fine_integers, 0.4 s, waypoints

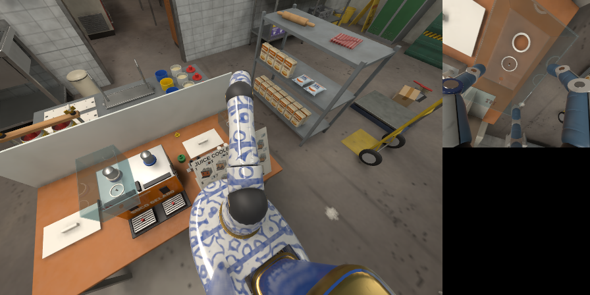R 575 -341 155, -1 0 -100, 1 -100 0, 115, tips 0 -66 147, 57 33 147, -57 33 147. Base. Camera 1 116 878, 47 -27 -84, -49 -87 0
57535,-34134,15526,-31384,-105,209,11510,0,-6556,14695,5684,3250,14672,-5681,3282,14657,0,0,0

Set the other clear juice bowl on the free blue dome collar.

57774,-34404,15256,-31438,-109,65,11537,0,-6562,14691,5643,3288,14662,-5704,3303,14653,-22,-15,1
